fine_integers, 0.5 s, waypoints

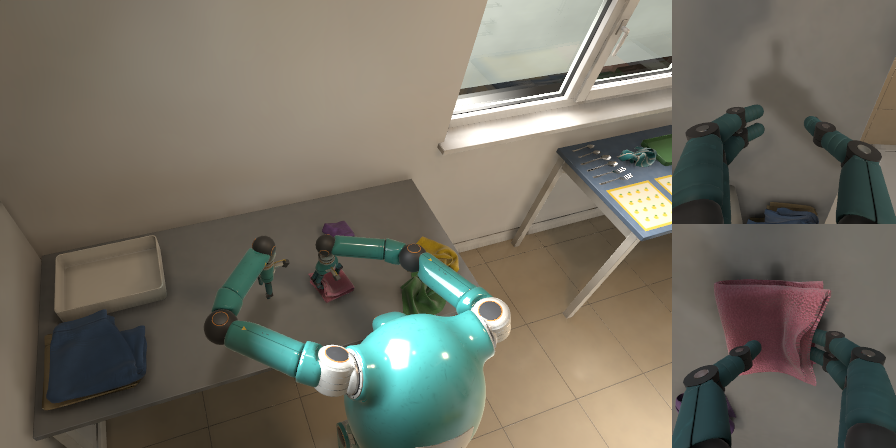R 501 73 54, 3 -9 -100, -26 96 -10, 50, tips 0 -34 146, 12 33 146, -12 33 146. L 471 316 149, 0 2 -100, -100 0 0, 44, tips 0 31 146, 12 -30 146, -12 -30 147. Base. Camera -431 475 1567, 60 -26 -76, -33 -94 7
50092,7295,5443,-4156,30921,-1516,5040,0,-3425,14558,1151,3338,14650,-1152,3313,14638,47113,31613,14947,-22158,22097,165,4411,0,3121,14561,1151,-3028,14642,-1151,-2971,14655,0,0,0

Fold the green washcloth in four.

49847,7805,5443,-4205,31187,1280,5025,0,-3392,14557,1151,3378,14599,-1152,3372,14617,47069,31568,14852,-22164,22103,187,4415,0,3146,14510,1152,-3019,14606,-1151,-2958,14660,77,-33,-2
